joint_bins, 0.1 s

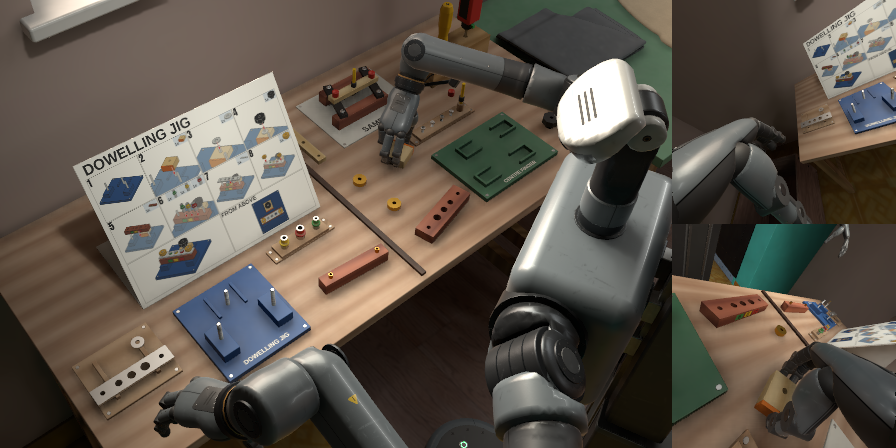R joints 16 63 -11 88 102 -88 -81, 496 -397 22, 1 1 -100, 1 100 1, 50, tips 16 15 124, 27 81 125, 6 81 125, -13 40 63. L joints -52 75 69 136 88 -71 23, 395 436 280, 0 0 -100, -100 0 0, 96, tips 17 13 122, 29 -106 123, 6 -107 125, -18 -107 121. Torso joints 656. Base. Camera 55 770 1226, 29 -58 -76, -89 -46 1

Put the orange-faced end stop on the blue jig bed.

127 130 130 131 130 127 132 93 128 128 128 128 128 128 128 128 128 128 128 127 128 128 128 128 128 128 128 255 128 128 128 128 128 128 128 128 128 128 128 128 128 128 128 128
